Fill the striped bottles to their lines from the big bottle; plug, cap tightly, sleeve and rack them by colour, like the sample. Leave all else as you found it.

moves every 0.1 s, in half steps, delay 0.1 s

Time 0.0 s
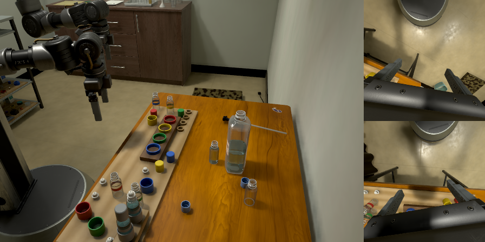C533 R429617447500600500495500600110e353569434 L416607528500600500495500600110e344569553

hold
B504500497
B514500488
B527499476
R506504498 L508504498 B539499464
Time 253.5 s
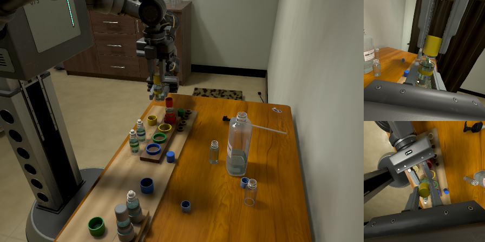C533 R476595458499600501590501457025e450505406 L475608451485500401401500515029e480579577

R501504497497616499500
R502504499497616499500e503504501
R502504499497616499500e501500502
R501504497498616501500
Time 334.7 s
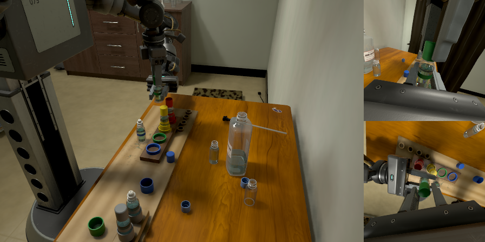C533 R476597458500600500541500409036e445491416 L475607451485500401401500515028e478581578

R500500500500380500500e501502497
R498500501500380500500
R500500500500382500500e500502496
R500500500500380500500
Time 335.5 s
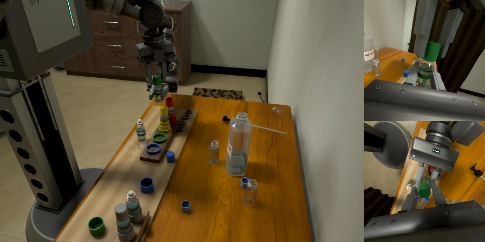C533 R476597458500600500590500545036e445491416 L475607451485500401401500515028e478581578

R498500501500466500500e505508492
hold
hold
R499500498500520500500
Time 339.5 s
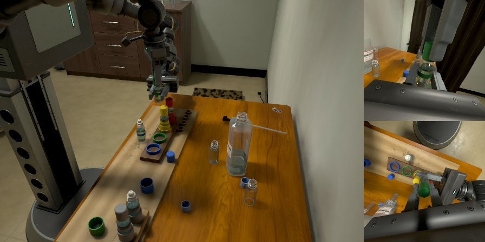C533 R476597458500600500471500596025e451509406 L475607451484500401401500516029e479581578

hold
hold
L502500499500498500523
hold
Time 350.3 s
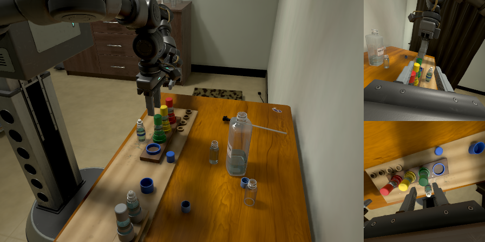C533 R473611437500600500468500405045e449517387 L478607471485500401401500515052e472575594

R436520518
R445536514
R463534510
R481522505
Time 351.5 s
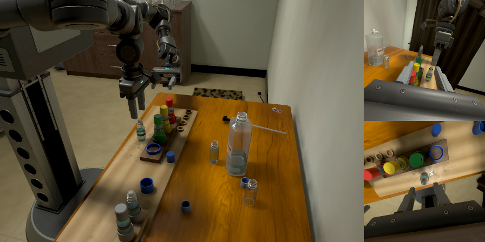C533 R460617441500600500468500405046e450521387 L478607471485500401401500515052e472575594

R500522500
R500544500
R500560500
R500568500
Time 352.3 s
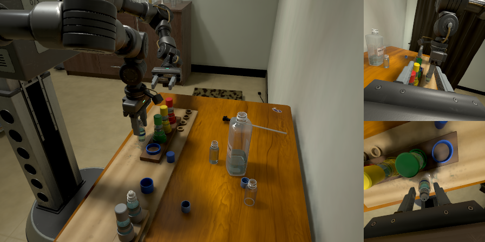C533 R460634441500600500468500405046e452533389 L478607471485500401401500515052e472575594

hold
R500500500
R500500500500500500478
hold
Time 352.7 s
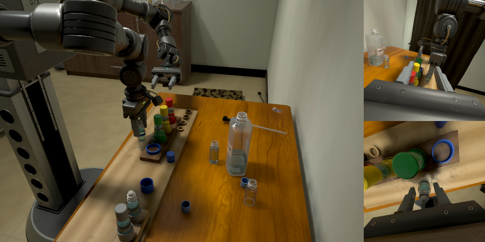C533 R460635441500600500468500405046e452535389 L478607471485500401401500515052e472575594

hold
hold
hold
hold
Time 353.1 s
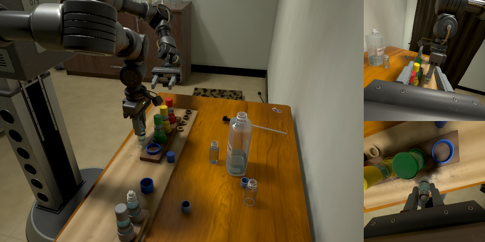C533 R460635441500600500468500405029e452535389 L478607471485500401401500515052e472575594

R500492500
R500476500
R501452502
R504424505
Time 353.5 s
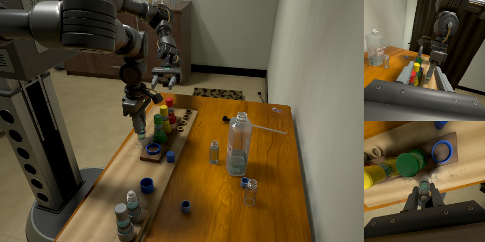C533 R460632441500600500468500405029e452533389 L478607471485500401401500515052e472575594

R512408515500498500500
R523404528
R537408542 L498500494
R548414553e501436555 L497500480
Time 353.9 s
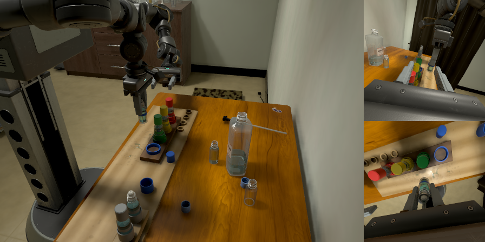C533 R464614445500600500469500405029e450521390 L478607471485500401401500515052e472575594

R550432558e503448565 L493500460
R548454555 L489500436
R538482544 L487500426
R527504526 L488498430
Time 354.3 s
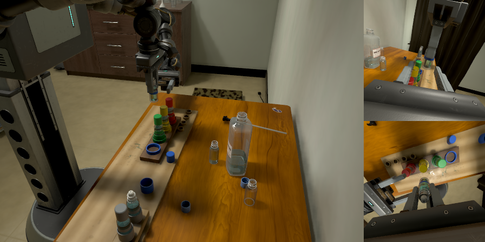C533 R473601456500600500469500405029e451511402 L476607461485500401401500515052e475578588

R514514514 L492500445
L495500463
L497500482
hold
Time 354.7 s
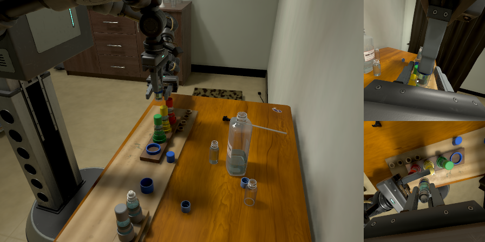C533 R476603459500600500469500405029e452512407 L475607451485500401401500515052e478582579

hold
hold
hold
hold
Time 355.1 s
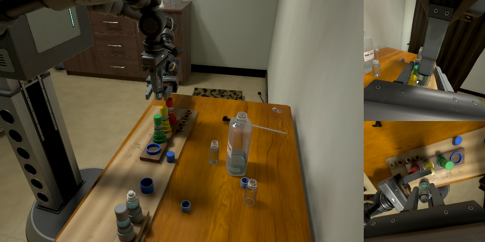C533 R476603459500600500469500405029e452512406 L475607451485500401401500515052e478582578

L500500500501500502467
hold
hold
hold
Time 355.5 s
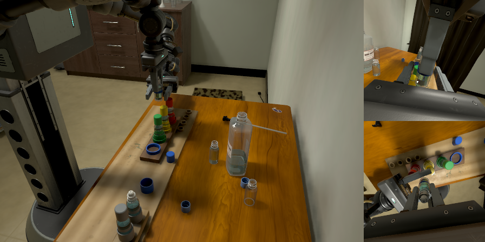C533 R476603459500600500469500405029e452512406 L475607451485500401401499515044e478582578

hold
R500500500500498500512
hold
hold
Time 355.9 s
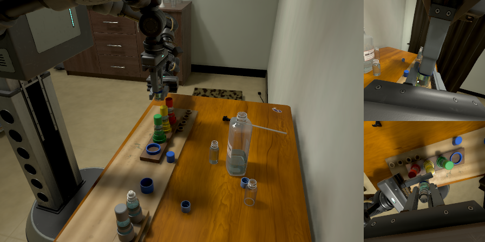C533 R476603459500600500469500405029e452512406 L475607451485500401401499515029e478582578

hold
R500498500
R500484500
R500466500
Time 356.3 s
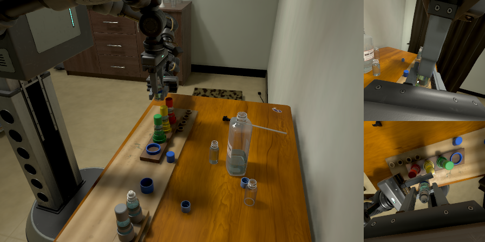C533 R476603459500600500470500405041e452512406 L475607451485500401401499515029e478582578

R499436498500498500500e482442504
R499412498500496500500e471418507
R500400489500494500500e466416500 L498498501
R502414478500494500500
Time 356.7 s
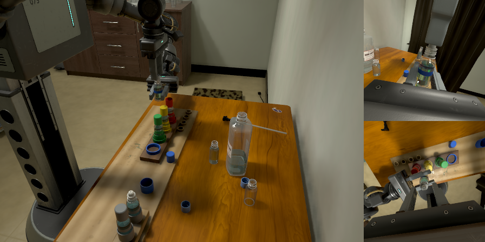C533 R476589458500600500471500404041e449501407 L475607451485500401401499515029e478582578

R510454458500496500500
R515504443500496500500
R515552432500496500500
R516580430500494500500
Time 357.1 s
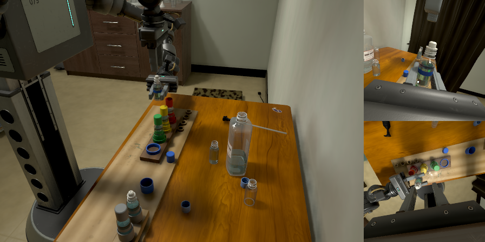C533 R478583450500600500475500403041e444494402 L475607451485500401401499515029e478582578

R515592432500494500500
R515594432500494500500
R514594430500496500500
R516592430500496500500
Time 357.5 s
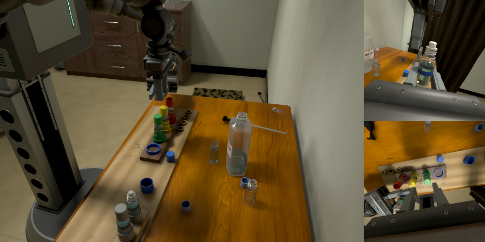C533 R481601436500600500479500402041e447505392 L475607451485500401401499515029e478582578

R516592430500496500500
R515592432499494498500
R514590435499494498500
R512584442
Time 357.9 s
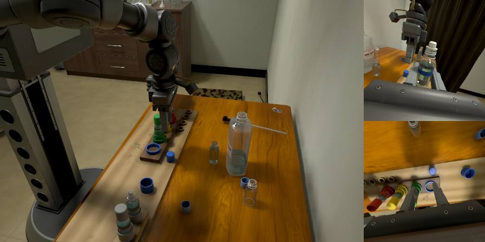C533 R484617424500600500481500402041e448518384 L475607451485500401401499515029e478582578

R508564459500498500500
R506544476500498500500
R503520490
R501506497
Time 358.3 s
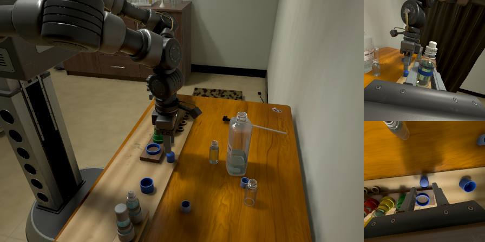C533 R486632414499600500484500401041e448528380 L475607451485500401401499515029e478582578

hold
hold
hold
R500510500
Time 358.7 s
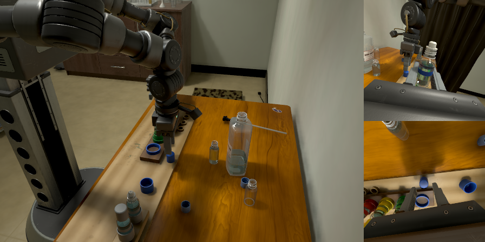C533 R486632414500600500484500401041e448529380 L475607451485500401401499515029e478582578

R499524503
R499542503
R501550502
R500544500
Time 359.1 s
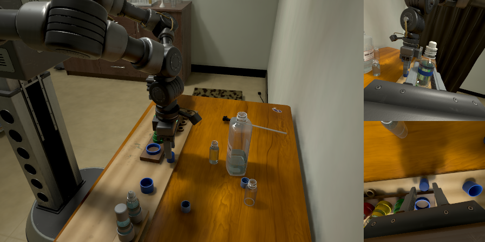C533 R486636414500600500484500401041e448532381 L475607451485500401401499515029e478582578

R500528500499500498469
R498512501
R498502501500500500500
hold
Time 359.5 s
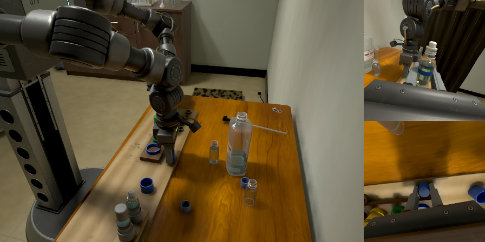C533 R486643414500600500484500401025e449537381 L475607451485500401401499515029e478582578

R500498500500498500500
R500488500500488500500
R500472500500474500500
R500446500500454500500
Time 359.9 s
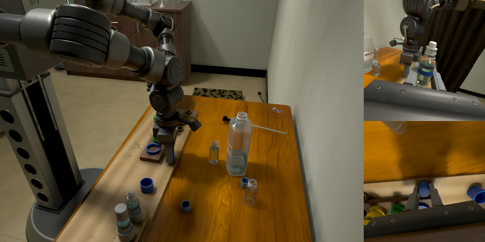C533 R486642414500600500489500401025e449536381 L475607451485500401401499515029e478582578

R500424500500434500500
R500408500500420500500
R500402500500412500500e486420497
R500400500501410502500
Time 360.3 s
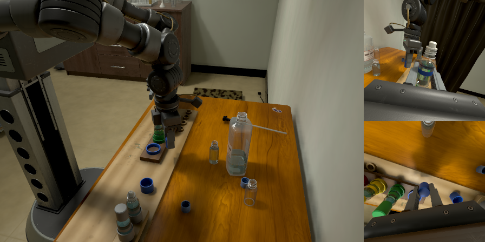C533 R486626414500600500535500406025e448524381 L475607451485500401401499515029e478582578

R500398500501408502500
R498400501498410501500
R498404507500410500500
R494416524500410500500
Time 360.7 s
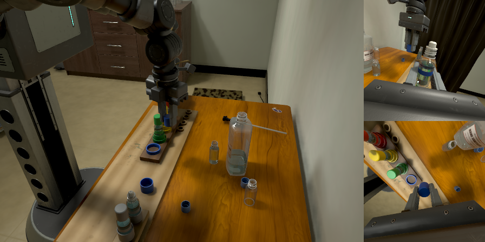C533 R486606415500600500584499446025e444507382 L475607451485500401401499515029e478582578

R490428542501410502500
R485444563500410500500
R483454579500410500500
R480462589500410500500
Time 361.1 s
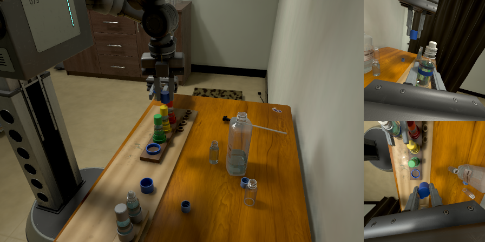C533 R484592424500600500600500506025e440493388 L475607451485500401401499515029e478582578

R479464591501410502500e493456573
R479470591500410500500
R478476594500410500500
R477488592500414500500
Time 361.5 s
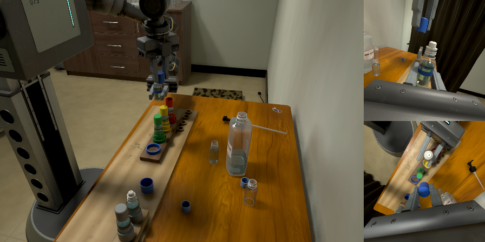C533 R480586442500600500577500564025e439485402 L475607451485500401401499515029e478582578

R480498582501422502500
R485510561501442502500
R491514540502464499500
R496520518502482499500
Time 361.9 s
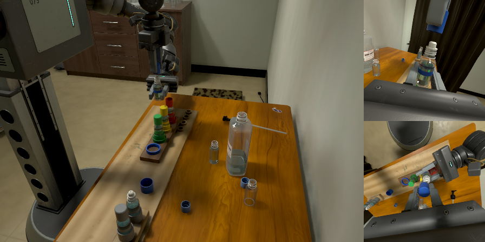C533 R476586457500600500539501592025e439482416 L475607451485500401401499515029e478582578

R498522505
R499522498
R499518498
R500510500
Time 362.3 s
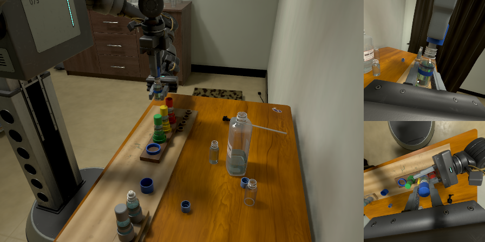C533 R476590459500600500534500594025e441485417 L475607451485500401401499515029e478582578

hold
hold
hold
hold
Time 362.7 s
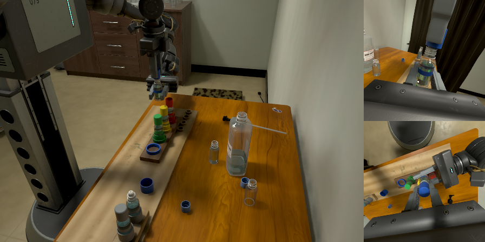C533 R476591459500600500534500594025e441485417 L475607451485500401401499515029e478582578

hold
R502500499
R501500497
R501504497
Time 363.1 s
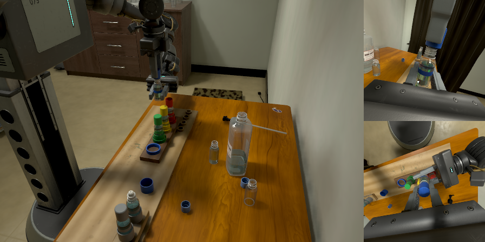C533 R476591459500600500534500594025e441485417 L475607451485500401401499515029e478582578

R501510497
R502518499
R500518500
R500516500
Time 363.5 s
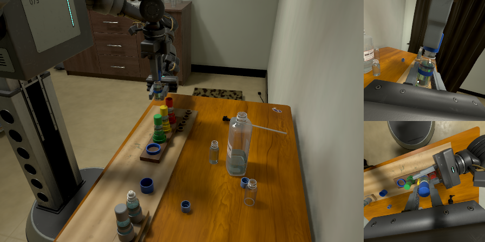C533 R477593458500600500534500594025e442487417 L475607451485500401401499515029e478582578

hold
hold
hold
R499502498499534498500
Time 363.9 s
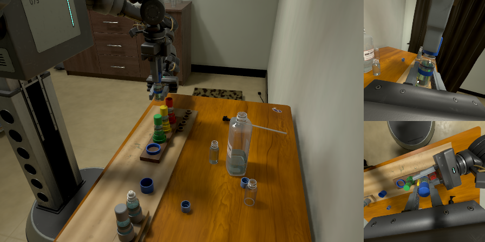C533 R477594459499600500534500594025e443488417 L475608451485500401401499515029e478582578

R499504498499568498500
R499504498499594498500
R502504499500606500500
R502502499500612500500
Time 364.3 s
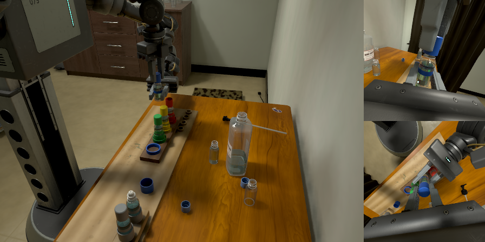C533 R476594458500600500574500568025e444490415 L475607451485500401401499515029e478582578

R500504500500614500500
R500504500499614498500e510520486
R500504500499614498500
R502502499499614498500
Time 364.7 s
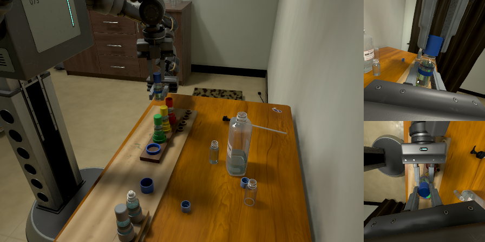C533 R476594458499600500600501507025e446494412 L475608451485500401401499515029e478582579

R502502499499614498500
R502504499499616498500
R502504499499614498500
R502502499499614498500
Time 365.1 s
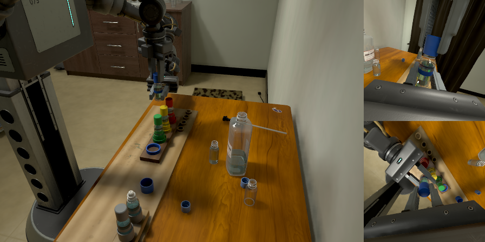C533 R476594458499600500569501427025e448499409 L475607451485500401401500515029e478582578

R502502499499614498500e507520489
R502502499499614496500
R502502499499614496500
R502502499499614498500e501504497
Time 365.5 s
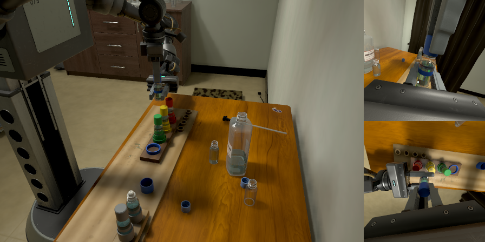C533 R476594459499600500497500400025e450504407 L475607451485500401401500515028e478582578

R502504499499612498500
R502502499499612498500e498492505
R502502499497614499500
R503502497497614499500e500496504
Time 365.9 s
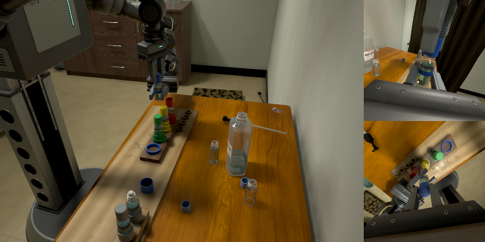C533 R476594459499600501429500430025e450505407 L475607451485500401401499515028e478582578

R501502497497616499500e499496503
R501502497497614499500
R501502497497614499500e501502502
R501502497499614498500e500500500
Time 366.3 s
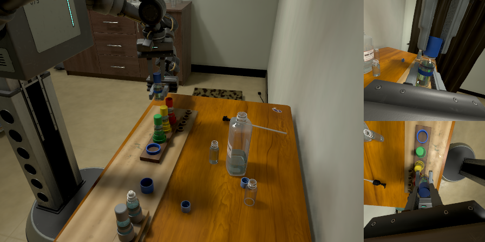C533 R476594459499600500400499501025e450505407 L475607451485500401401499515028e478582578

R501502497497614499500e499496503
R501502497497614499500e501500502
R501500497497612499500
R501500497499602498500
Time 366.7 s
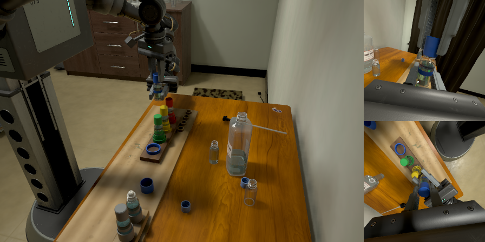C533 R476595459500600500429500570025e450504407 L475607451485500401401499515028e478582578

R501502497500588500500e501506497
R501502497500554500500
hold
hold
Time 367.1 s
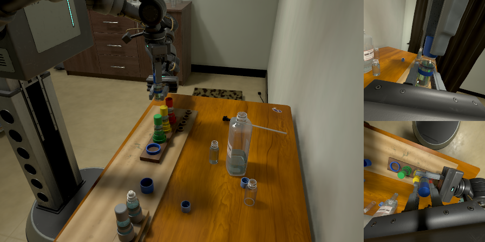C533 R477595459500600500471500596025e450506406 L475607451485500401401499515028e478582578

hold
hold
R501500497499500498510
hold
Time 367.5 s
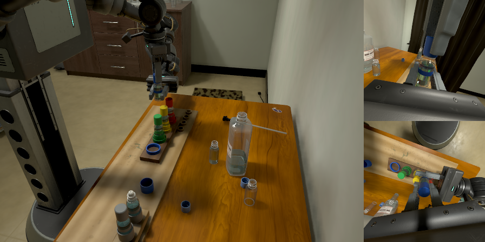C533 R477595459500600500472500596025e450506406 L475607451485500401401499515028e478582578

hold
hold
R499500503500482500500
R498500501500450500500
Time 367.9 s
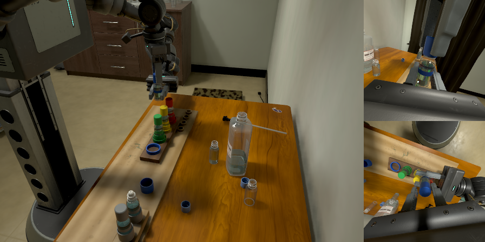C533 R477595458500600500471500596035e450506406 L475607451485500401401499515028e478582578

R500500500500418500500
R500500500500396500500e492474512
R500500500498386501500
R498498501500382500500
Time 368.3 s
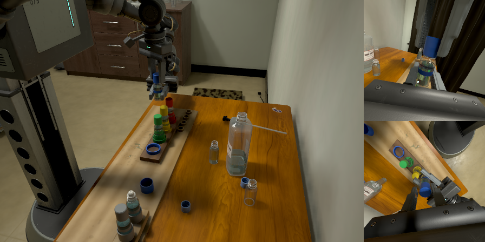C533 R477595458500600500423500564035e449503407 L475607451485500401401499515028e478582578

R498498501500382500500
R499500498500382500500e490474514
R500500500500382500500
R500500500500380500500
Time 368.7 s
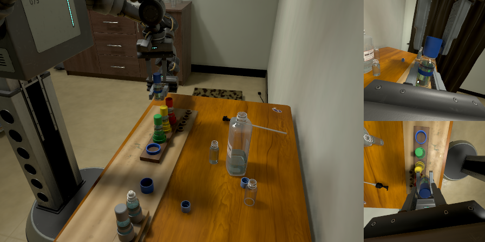C533 R477595458500600500401500487035e448498410 L475607451485500401401499515028e478582578

R500500500500380500500e488474519
R500500500500382500500
R500498500500382500500
R500500500500380500500
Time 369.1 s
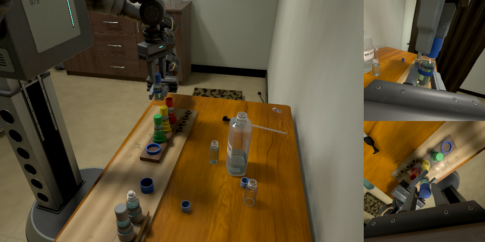C533 R477595458500600500434500425035e445493414 L475607451485500401401499515028e478582578

R500500500500380500500
R498500501500382500500e496492506
R500500500500384500500e500502496
R499500498500382500500
